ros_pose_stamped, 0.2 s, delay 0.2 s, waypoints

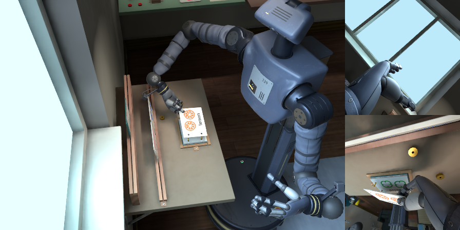R 338 -282 95, -43 90 -11, -12 -18 -98, 0, tips 15 39 125, 24 51 126, 7 54 125, -10 43 56, -22 41 51. L 392 380 443, 48 -87 13, -83 -50 -26, 96, tips 15 12 123, 21 -106 124, 4 -106 125, -13 -107 122, -28 -104 102. Camera 826 687 1313, -27 -60 -75, -90 43 -2
right_pose: {position: {x: 0.3376, y: -0.2825, z: 0.0947}, orientation: {x: -0.739, y: -0.097, z: 0.207, w: 0.633}}
right_gripper: {position: 0.0000}
right_thumb: {thumb_x: 0.0153, thumb_y: 0.0392, thumb_z: 0.1245}
right_index: {index_x: 0.0243, index_y: 0.0514, index_z: 0.1258}
right_middle: {middle_x: 0.0069, middle_y: 0.0535, middle_z: 0.1246}
right_ring: {ring_x: -0.0099, ring_y: 0.0429, ring_z: 0.0562}
right_little: {little_x: -0.0217, little_y: 0.0414, little_z: 0.0507}
left_pose: {position: {x: 0.3917, y: 0.3803, z: 0.4433}, orientation: {x: 0.520, y: -0.407, z: 0.692, w: 0.292}}
left_gripper: {position: 0.0960}
left_thumb: {thumb_x: 0.0150, thumb_y: 0.0120, thumb_z: 0.1231}
left_index: {index_x: 0.0211, index_y: -0.1056, index_z: 0.1242}
left_middle: {middle_x: 0.0039, middle_y: -0.1062, middle_z: 0.1253}
left_ring: {ring_x: -0.0126, ring_y: -0.1069, ring_z: 0.1215}
left_little: {little_x: -0.0282, little_y: -0.1044, little_z: 0.1022}

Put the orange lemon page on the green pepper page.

right_pose: {position: {x: 0.3360, y: -0.2813, z: 0.0813}, orientation: {x: -0.743, y: -0.068, z: 0.220, w: 0.629}}
right_thumb: {thumb_x: 0.0181, thumb_y: 0.0552, thumb_z: 0.1185}
right_index: {index_x: 0.0216, index_y: 0.0425, index_z: 0.1222}
right_middle: {middle_x: 0.0057, middle_y: 0.0489, middle_z: 0.1228}
right_ring: {ring_x: -0.0100, ring_y: 0.0431, ring_z: 0.0561}
right_little: {little_x: -0.0214, little_y: 0.0414, little_z: 0.0506}
left_pose: {position: {x: 0.3920, y: 0.3804, z: 0.4439}, orientation: {x: 0.520, y: -0.408, z: 0.691, w: 0.293}}
